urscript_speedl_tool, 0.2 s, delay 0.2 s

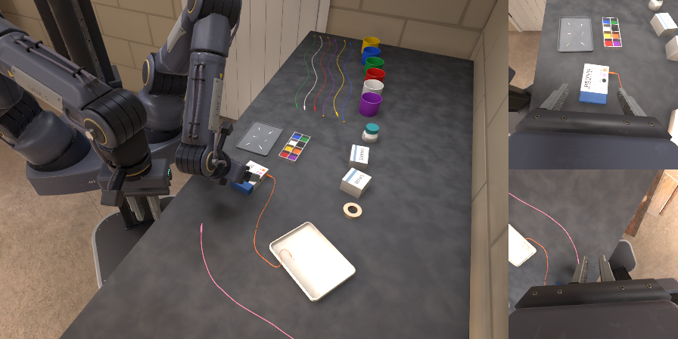R -203 526 408, 0 100 0, -100 0 -6, 20. L -38 655 650, 37 73 58, 84 0 -54, 92. Camera 728, 0 71 71, 100 0 0

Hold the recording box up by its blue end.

speedl(in_tool([0.000, 0.000, 0.000, 0.00, 0.00, 0.00]), a=5) # right
rq_move(208) # right
speedl(in_tool([-0.004, 0.001, 0.000, 0.00, 0.00, 0.00]), a=5) # left
rq_move(42) # left
